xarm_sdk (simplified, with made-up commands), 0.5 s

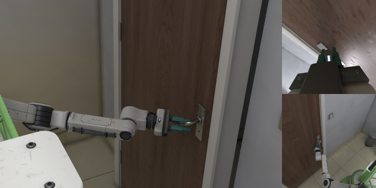R 214 -768 968, -57 -82 -3, 68 -49 55, 22. Camera -957 44 2076, 73 -38 -56, -45 -89 2
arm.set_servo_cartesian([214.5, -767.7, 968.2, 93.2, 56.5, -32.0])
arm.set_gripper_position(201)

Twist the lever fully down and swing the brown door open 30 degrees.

arm.set_servo_cartesian([226.9, -699.9, 972.4, 105.6, 43.3, -28.2])
arm.set_gripper_position(0)
